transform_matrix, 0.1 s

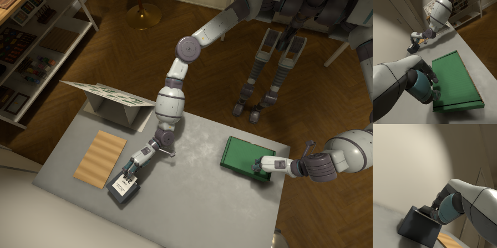R 1087 -518 953, 80 -33 -50, 46 -20 87, 0, tips 22 49 152, 29 64 154, 7 64 153. L 809 65 983, -1 -1 -100, -28 96 0, 24, tips 21 -36 153, 30 -80 155, 6 -80 154. Base. Camera 1071 -173 1893, -33 -19 -93, -40 92 -5
right matrix: 0.384 0.455 0.803 1.087 0.923 -0.196 -0.331 -0.518 0.007 0.869 -0.496 0.953; gripper: 0.000; thumb: 0.022 0.049 0.152; index: 0.029 0.064 0.154; middle: 0.007 0.064 0.153
left matrix: -0.961 -0.276 -0.007 0.809 -0.276 0.961 -0.006 0.065 0.008 -0.004 -1.000 0.983; gripper: 0.024; thumb: 0.021 -0.036 0.153; index: 0.030 -0.080 0.155; middle: 0.006 -0.080 0.154
base: 0.000 0.000 0.000

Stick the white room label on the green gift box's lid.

right matrix: 0.383 0.456 0.803 1.089 0.924 -0.196 -0.329 -0.517 0.007 0.868 -0.497 0.995; thumb: 0.023 0.056 0.150; index: 0.029 0.059 0.152; middle: 0.007 0.062 0.152
left matrix: -0.961 -0.277 -0.006 0.808 -0.277 0.961 -0.006 0.065 0.007 -0.004 -1.000 0.984; middle: 0.006 -0.081 0.154
